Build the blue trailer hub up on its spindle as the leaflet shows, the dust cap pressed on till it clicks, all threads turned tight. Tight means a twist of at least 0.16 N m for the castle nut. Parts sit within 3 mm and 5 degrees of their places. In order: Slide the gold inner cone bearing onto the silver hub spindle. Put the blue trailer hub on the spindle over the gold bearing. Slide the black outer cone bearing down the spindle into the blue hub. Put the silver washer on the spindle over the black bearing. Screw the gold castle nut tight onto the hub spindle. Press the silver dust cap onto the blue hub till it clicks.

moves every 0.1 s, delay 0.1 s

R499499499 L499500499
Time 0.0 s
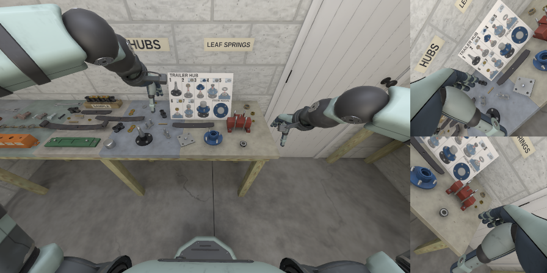C548 R569594342500600500500500600081t513490603i518589604m503590605r489590602e607529262 L459567353499600500499500400081t513510603i518411604m503411605r489410602e421513270

hold
Li501500500r500509501
L500499498m501500500r500536496
Li502500500m502500500r502554473
Lr502545457
Lr502523461
hold
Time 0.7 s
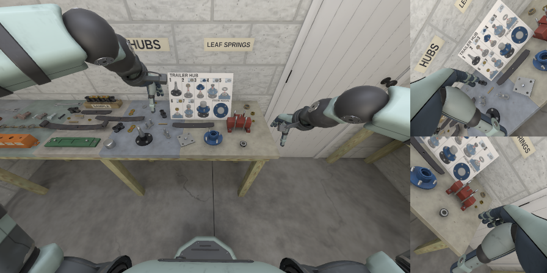C548 R569594342500600500500500600081t513490603i518589604m503590605r489590602e607529262 L459567353499600500499500400081t513510603i519411604m505411605r491463580e422513270

Lr500501493
Lr500499496
Lr500499497 B502499498
B508495493
B515490486
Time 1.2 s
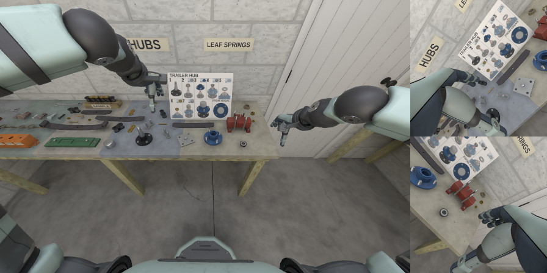C548 R569594342500600500500500600081t513490603i518589604m503590605r489590602e607529263 L459567353499600500499500400081t513511603i520411604m505411605r491467557e422513270

B523485478
B530480472
B536476466
R503501500 B541473462
B545469457
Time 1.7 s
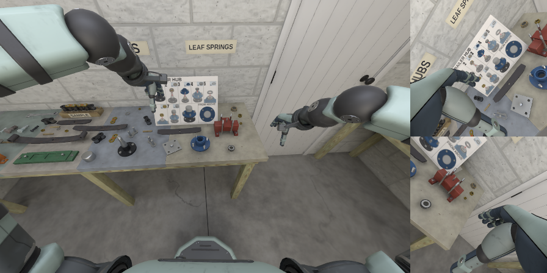C548 R570594342500600500500500600081t513490603i518589604m503590605r489590602e608529263 L459567354499600500499500400081t513511603i520411604m505411605r491466556e422513271

B549466453
B551464450
B552464449
B553464449
B552465451
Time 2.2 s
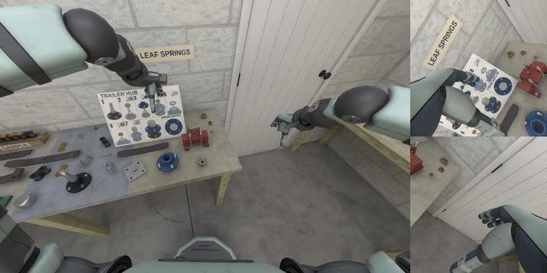C548 R570594342500600500500500600081t513490603i518589604m503590605r489590602e608529262 L459567353499600500499500400081t513511603i520411604m505411605r491466556e422513270

B550465452
B547467455
B544470458
B538474463
B532478469
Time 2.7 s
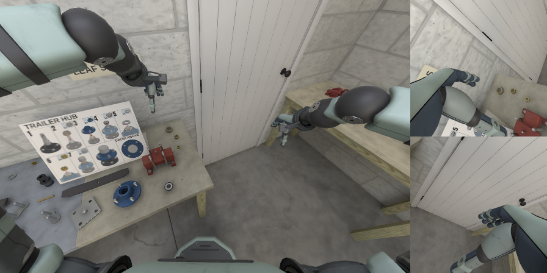C548 R569594341499600500500500600081t513490603i518589604m503590605r489590602e607529261 L459567353499600500499500400081t513511603i520411604m505411605r491466556e421513269

B526483475
B520488482
B512493489
B505497495
hold
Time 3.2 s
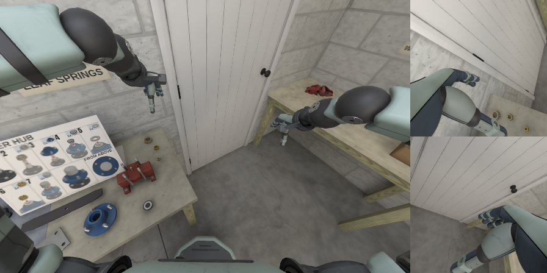C548 R569594341499600500500500600081t513490603i518589604m503590605r489590602e606529261 L459567353499600500499500400081t513511603i520411604m505411605r491466556e420513269

hold
hold
hold
hold
hold
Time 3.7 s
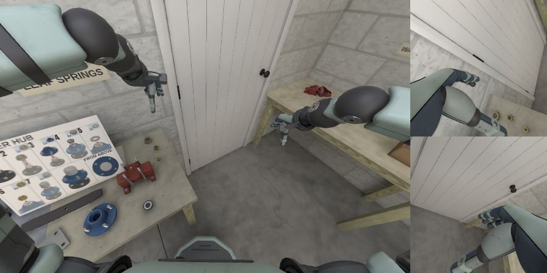C548 R570594342500600500500500600081t513490603i518589604m503590605r489590602e607529263 L459567353499600500499500400081t513511603i520411604m505411605r491466556e422513271

hold
hold
L493508502t500498501i500504501m500502500
L487519508t500495501i500508501m500505500
R499500500 L480531513t500492501i500511501m500508500
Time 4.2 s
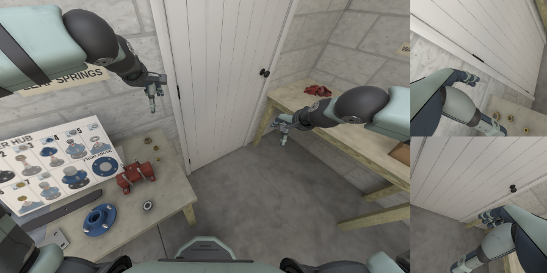C548 R569594342500600500500500600081t513490603i518589604m503590605r489590602e607529262 L458568354499600500499500400081t513510603i520412605m505411605r491466556e421514271

L475539517t500493501i500505500m500510500
L472543518t500494500i500504500m500505500
L471543517t500495500i500503500m500505500
L472543517t500496500m500504500
L472544518500499500500t500495501i500503500r500500499
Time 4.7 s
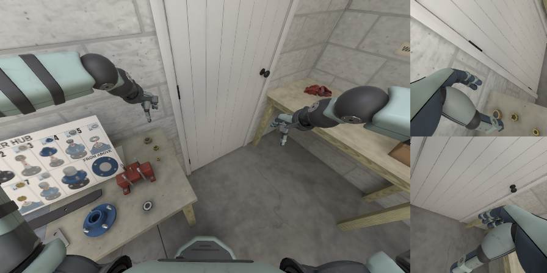C548 R569594342500600500500500600081t513490603i518589604m503590605r489590602e607529262 L446588363499600500499500400066t513500605i520423605m505421605r491466556e413523278

L472543518t501480499i500510500m500510499r500500498
L472543518t500498500i500501500m500501500r500500499
L471544518t500487499i500506500m500506499r500500499
L472543518501499499500t499509500i500495500m500496501r500500501e493533518
L472543518
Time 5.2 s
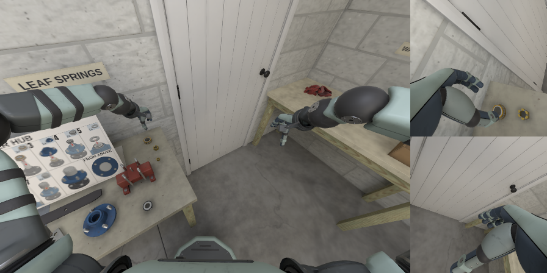C548 R569594342500600500500500600081t513490603i518589604m503590605r489590602e607529262 L430613373499600499500499400049t513490605i520428606m505428605r491466555e409536287

L472543518
L473542517m500498500
L475538515
L481529512
L487519508
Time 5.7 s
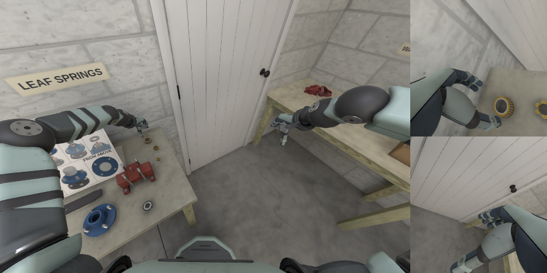C548 R569594342500600500500500600081t513490603i518589604m503590605r489590602e608529262 L416636384500600500500500400059t512496605i520425606m505425606r491466556e408554296

L493509503
hold
hold
hold
hold
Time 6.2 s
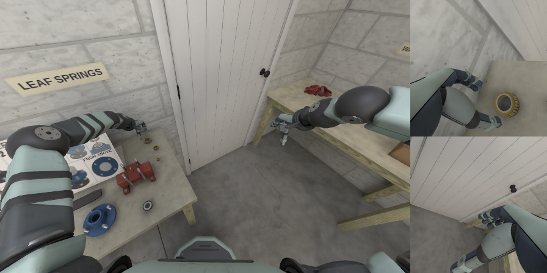C548 R569594341500600500500500600081t513490603i518589604m503590605r489590602e608529262 L412641386500600500500500400059t512496605i520425606m505424606r491466556e409559298

hold
L501499498
L501498498
hold
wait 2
L501509499t500499500i500502500m500502500
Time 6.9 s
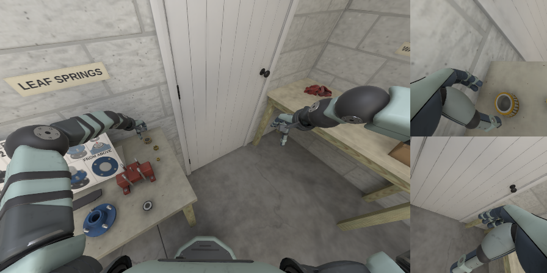C548 R569594342500600500500500600081t513490603i518589604m503590605r489590602e607529262 L412641386500600500500500400059t512496605i520425606m505424606r491466556e409559298

L503519499t500497500i500501500
L504525499t500501500i500500499m500501500
L503525499t500498500i500502500m500503500
L502523499t500495500i500506500m500506500
L501518499t500491499i500509500m500509499
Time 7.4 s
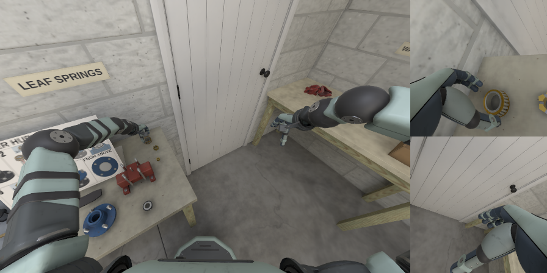C548 R569594342500600500500500600081t513490603i518589604m503590605r489590602e607529262 L414651386500600500500500400057t512496605i520426605m505426606r491466556e410565300

L500509498t500490500i500511500m500510500
L500502498t500491500i500505500m500505500
Lt500499500i500501500m500501500
Lt501490499i500504500m500503499r500500498
Lt502482497i499508499m500508498
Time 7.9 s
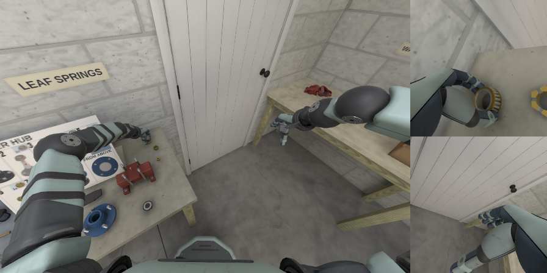C548 R569594342500600500500500600081t513490603i518589604m503590605r489590602e607529262 L414656386500600500500500400042t512489605i520434606m505434606r491466556e411569301

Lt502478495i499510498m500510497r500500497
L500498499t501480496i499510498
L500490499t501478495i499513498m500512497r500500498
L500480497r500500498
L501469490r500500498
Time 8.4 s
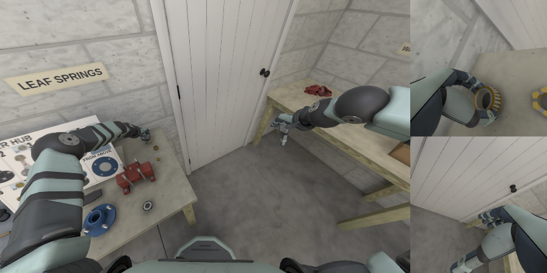C548 R569594341500600500500500600081t513490603i518589604m503590605r489590602e608529262 L414654386500600500500500400039t513487605i520435605m505435605r491466552e411568300

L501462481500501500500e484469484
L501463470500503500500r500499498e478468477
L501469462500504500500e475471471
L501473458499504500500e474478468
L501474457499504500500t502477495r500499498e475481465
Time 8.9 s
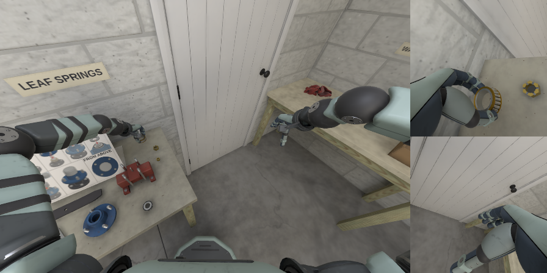C548 R569594341500600500500500600081t513490603i518589604m503590605r489590602e608529262 L414637372500600500496500400039t512487605i520435606m506436605r491465549e401552290

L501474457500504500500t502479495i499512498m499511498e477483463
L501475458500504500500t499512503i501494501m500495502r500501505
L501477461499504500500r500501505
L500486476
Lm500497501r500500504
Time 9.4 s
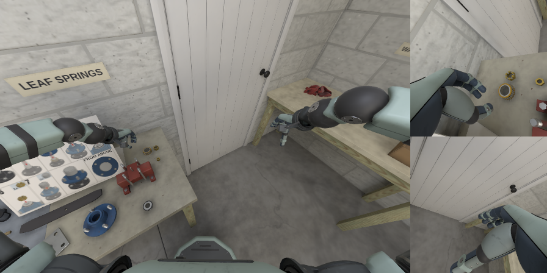C548 R569594342500600500500500600081t513490603i518589604m503590605r489590602e608529262 L414624351500600500490500401024t513478604i520441605m505441605r491466552e388544269

hold
L501500500500500500500i500501500
L501503502500499500500t500503500i500497500m500497500
L502509507500498500500t500507500i500494500m500493500
L503517515500497500500t500510500i500490500m500490500
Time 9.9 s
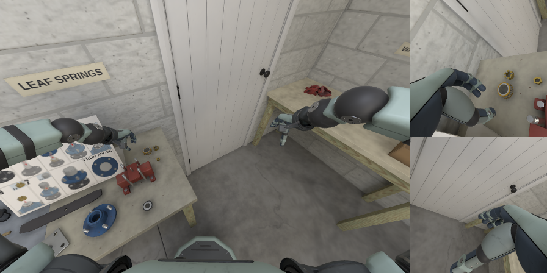C548 R569594342500600500500500600081t513490603i518589604m503590605r489590602e607529262 L414625351500600500491500400032t512483604i520438605m505438605r491466556e388544268

L504524522500496500500t500511500i500489500m500489500
L505527526501495500500t500510500i500490500m500491500
L506527525501494500500i500494500
L505521519500496500500
L503514512500497500500
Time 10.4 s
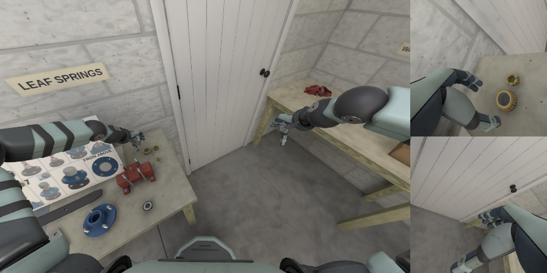C548 R569594342500600500500500600081t513490603i518589604m503590605r489590602e607529262 L417638364500600499499499400059t512496604i520425605m505425605r491466556e395548282

L502507506
hold
hold
L500509499t500499500i500502500m500501500
L501519499t501497500
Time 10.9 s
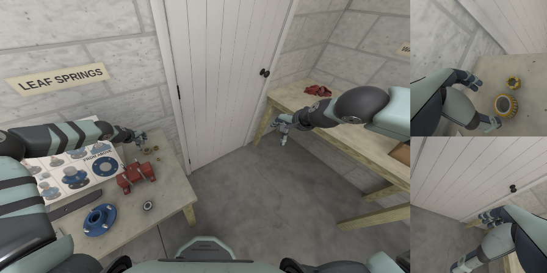C548 R569594342500600500500500600081t513490603i518589604m503590605r489590602e608529262 L417642367500600500501500400060t512497604i520425605m505425605r491466556e399551287

L501525499t501489500i499506500m500505499r500500498
L501526499t500497500i500502500m500503500r501500500
L500523499501500501500t500496500i500505500m500505500
L500518498t500496500i500506500m500507500r500500501
L500509498t500494500i500510500m500510500
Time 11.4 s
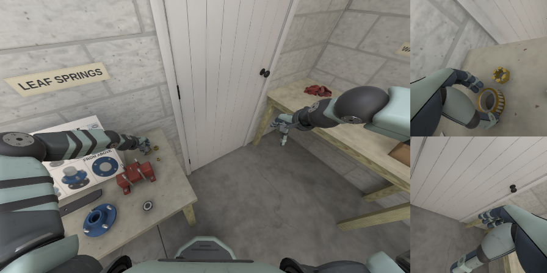C548 R569594342500600500500500600081t513490603i518589604m503590605r489590602e608529262 L418655367499600500500500400049t513491605i520430605m505430605r492466555e400558291

Lt500496500i500505500m500505500
Lt500498500i500501500m501500500
L500500499t501489499i499503500m500502499r500500498
Lt501481497i499507499m500507498
Lt502478495i499510498m499509497r500500497
L500498499
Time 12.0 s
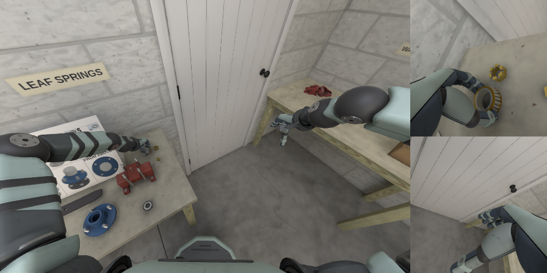C548 R569594342500600500500500600081t513490603i518589604m503590605r489590602e607529262 L418656367499600500500500400040t513487605i520434605m505435605r492466554e401560292

L500489498t502478495i499513498m500511497r500500498
L500478495r500500498e493490491
L500466488500501499500r500500498e488482483
L499458481500503499500e485476476
L498453475500504500500t501478495r500500498
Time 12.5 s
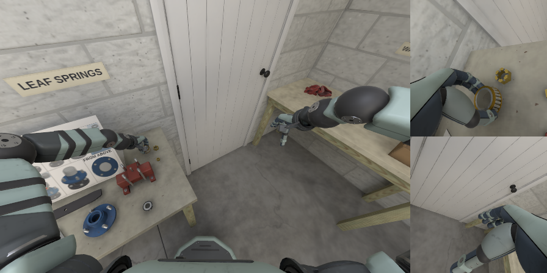C548 R569594341500600500500500600081t513490603i518589604m503590605r489590602e608529262 L418648364500600500500500400039t513487604i520434605m505435605r492466551e397555287

L498455473500504500500
L498457474500504500500
L498461475500504500500i499512498r500499498
L499469480
L499478487499502500500
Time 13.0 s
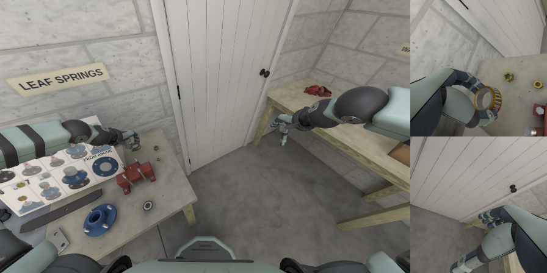C548 R569594342500600500500500600081t513490603i518589604m503590605r489590602e608529262 L416625351500600501493501400039t513487604i520435605m505435605r492466549e389543269

L499489493499501500500
L500496498r500499499
hold
hold
hold
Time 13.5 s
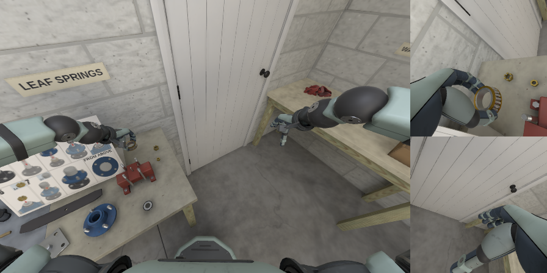C548 R569594342500600500500500600081t513490603i518589604m503590605r489590602e608529262 L416620348500600500492500400039t513487604i520435605m506435605r491464547e387542265

B499501506
B498502516
B497503528
B496504538
B495506548
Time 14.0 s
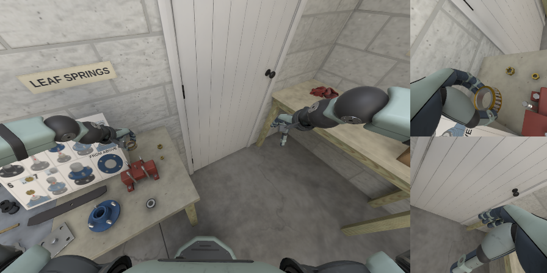C548 R569595342499600500500500600081t513490603i518589604m503590605r489590602e607529262 L416620348500600500492500400039t513487604i520435605m506435605r491464547e387542265

B493507557
B492507565
B492507570
B491508574
B491509576
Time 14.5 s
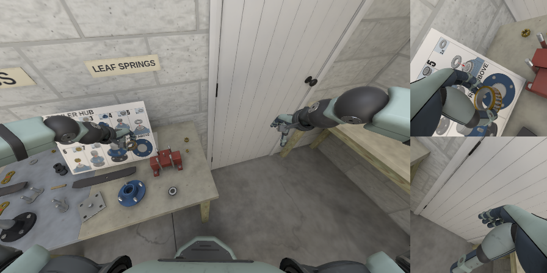C548 R570594342500600500500500600081t513490603i518589604m503590605r489590602e608529262 L416620348500600500492500400039t513487604i520435605m506435605r491464547e387542265

B491509579
B491508578
B491508575
B492508571
Lt503478495m499510498 B492508565
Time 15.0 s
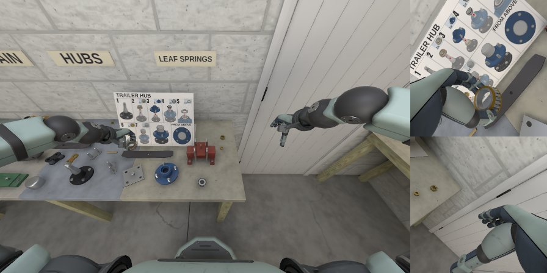C548 R570594342500600500500500600081t513490603i518589604m503590605r489590602e608529262 L416620348500600500492500400039t513487604i520435605m506435605r491464547e388542265

B493507558
B494505548
B496504540
B497503528
B498502517
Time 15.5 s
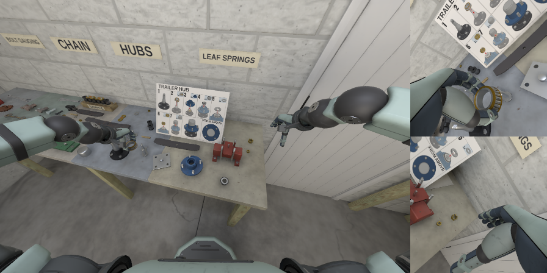C548 R570594342500600500500500600081t513490603i518589604m503590605r489590602e608529263 L416620348500600500492500400039t514487604i520435605m505436605r491464547e388542265

hold
hold
L500499500 B500500500
L494499504500498500500t500478495
L486499509500495500500
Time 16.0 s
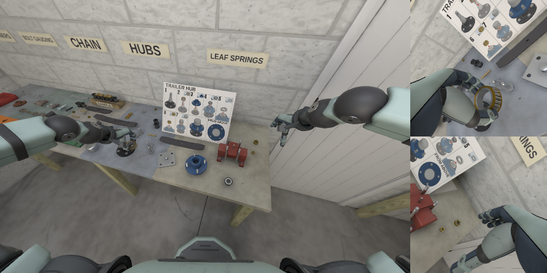C548 R569594342500600500500500600081t513490603i518589604m503590605r489590602e607529262 L415620348500600500492500400039t514487604i520435605m505436605r491464547e387542265

L476499515500492500500
L469498521500489500500
L465499524500488500500
L464499525500488500500
L466499523500488501500
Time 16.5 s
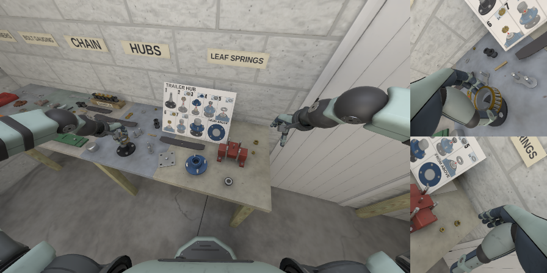C548 R570594342500600500500500600081t513490603i518589604m503590605r489590602e608529262 L402620358500600500508500400039t513487604i520435605m505435605r491464547e390542270

L469498521501489501500
L476498516501491500500
L484498510500494500500
L493498504
hold
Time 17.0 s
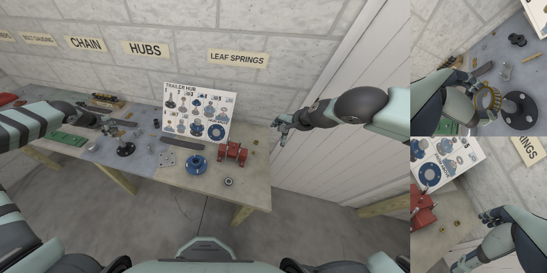C548 R570594342500600500500500600081t513490603i518589604m503590605r489590602e608529262 L387619368500600500525500403039t513487604i520435605m505435605r491464547e395544278

L501499498
hold
hold
hold
L498507501
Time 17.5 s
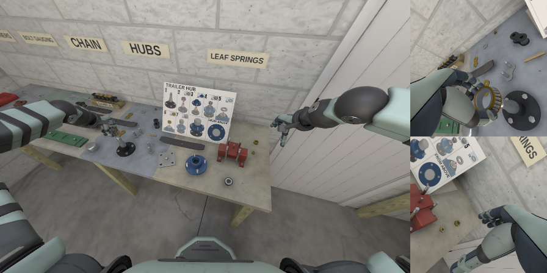C548 R570594342500600500500500600081t513490603i518589604m503590605r489590602e608529262 L387619369500600500525500403039t513487604i520435605m505435605r491464547e395544279

L497516503
L497526502
L499531501501500500500
L499533499
L500531499
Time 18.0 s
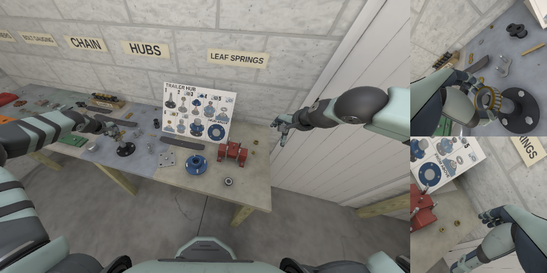C548 R570594342500600500500500600081t513490603i518589604m503590605r489590602e608529262 L386632370500600500525500403039t513487604i520435605m505435605r491464547e395550282

L500526499
L501520499t501484497i499509499m500508498
L501516499t500494500i500503500m500503500
L500512499t500499500i500499500m500499500
L499507499t499500500e500508503
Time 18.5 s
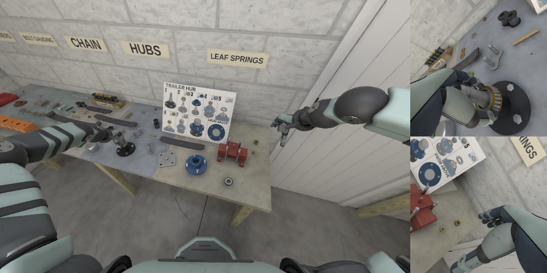C548 R569594342500600500500500600081t513490603i518589604m503590605r489590602e607529262 L386645371500600500525500403040t513488605i520434605m505436605r491464547e395557286

Lt500500499i500499500m500498500e499505500
Li500499500
Lt500502500i500497500m500496500
Lt500506500i500493500m500493500r500501502
Lt500507500i500493500m500493500r500502505
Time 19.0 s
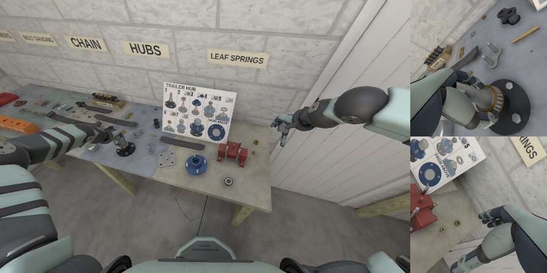C548 R570594342500600500500500600081t513490603i518589604m503590605r489590602e608529262 L386646370500600500525500403046t513490604i520432605m505432605r491464547e395559286

Lt500505500i500496500r500502506
Lt500500501i500501500m501500500r500501505
L501492499t500502500i500498500m500498500r500500504
L501481499t500505500i500494500m500494500
L502466498t500508500i500491500m500491500r500500502
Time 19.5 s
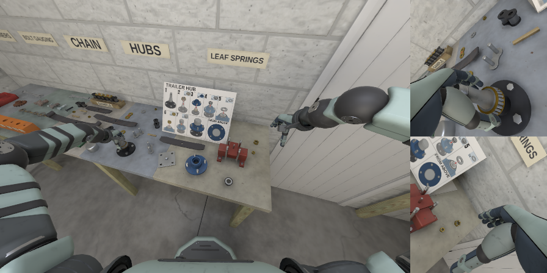C548 R570594342500600500500500600081t513490603i518589604m503590605r489590602e608529262 L386644370500600500525500403057t512496605i520426606m505426605r492466554e395558286

L504455498
L514458495500503501500
L529469492500506501500
L541483489499509500500
L549496487499511500500
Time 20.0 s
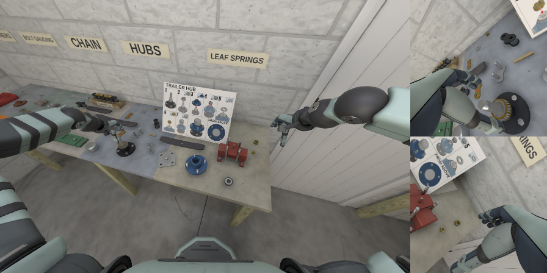C548 R570594342500600500500500600081t513490603i518589604m503590605r489590602e608529262 L394625368499600501519501402072t512503605i520418606m505418605r492466555e394547280

L553503486500512500500e502496500
L553505486500512500500
L551505485500512500500
L553504485500513499500
L553504486500512499500
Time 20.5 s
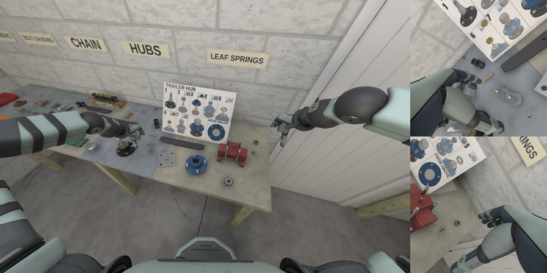C548 R569594342500600500500500600081t513490603i518589604m503590605r489590602e608529262 L422628361499600500497500400072t512503605i520418606m505418605r492466555e397543280

L552505486500512500500
L552504486500512500500
L552504485500512500500e517499515
L553505485500512500500
L551505486500512500500
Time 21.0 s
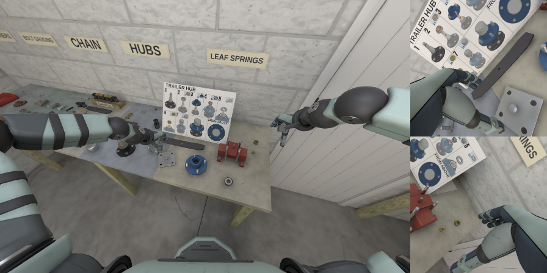C548 R569595342500600500500500600081t513490603i518589604m503590605r489590602e607529262 L451631354499600500474500403072t512503605i520418606m505418605r492466555e404540287

L551504486501512499500
L552504486500512499500
L549504487500511500500
L547505487500510500500
L539504488500509500500
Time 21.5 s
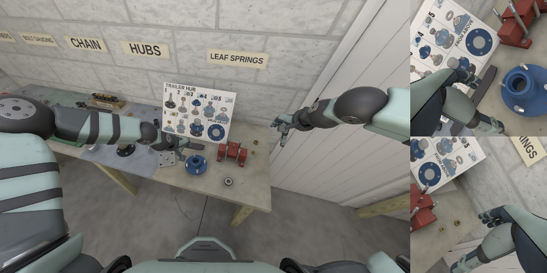C548 R569595342500600500500500600081t513490603i518589604m503590605r489590602e607529262 L478634347499600500454500411072t512503605i520418606m505418605r492466555e419539295

L527502492500507500500e515505508
L515500495
L504500498500501499500
hold
hold
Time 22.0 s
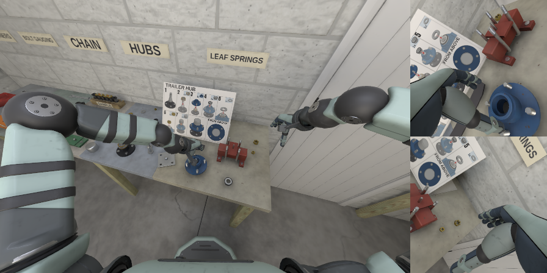C548 R569594342500600500500500600081t513490603i518589604m503590605r489590602e607529262 L489635344500600500447500415072t512503605i520418606m505418605r492466555e427540299

L499499499
hold
L499499499
L498499499
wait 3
L499510499t500498500i500502500m500502500
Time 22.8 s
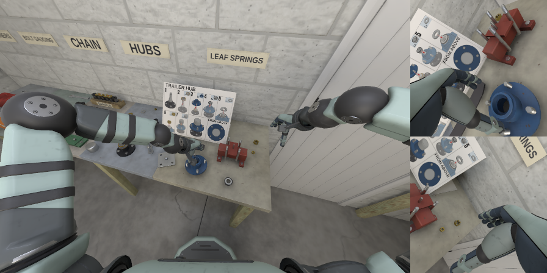C548 R569594342500600500500500600081t513490603i518589604m503590605r489590602e607529262 L489635344500600500447500415072t512503605i520418606m505418605r492466555e426540299

L500521498t500496501
L500527498t501482501i499508501m500509500r500500498
L499527499t500499500i500501500m500502500r500500501
L499524499t500499499i500504500m500504500r500500501
L499519499t500501499i500505499m500505500r500500501
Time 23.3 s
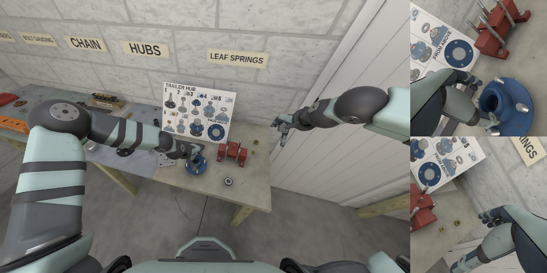C548 R569594342500600500500500600081t513490603i518589604m503590605r489590602e607529262 L489645344500600500447500415056t513493606i520424606m505424605r492466555e428547303

L499511498t500494499i500509499m500509500
Lt500490500i500510500m500511500
Lt500499500i500502500m500502500
Lt501482499i499509500m500508498r500500498
Lt502466493i498517498m500516496
Lt503457488i498522497m500521494r500500497
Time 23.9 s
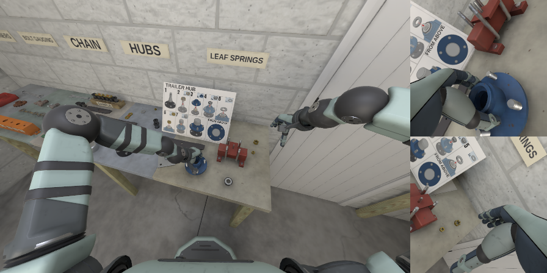C548 R569594342500600500500500600081t513490603i518589604m503590605r489590602e607529262 L489650343500600500447500415053t513494605i520429605m505429606r492466555e429551304

L499498499t503459488
L499489499t503458486i498524495m500523493r500500498
L498477500r500500498
L493461503m499523493r500500498
L483451504
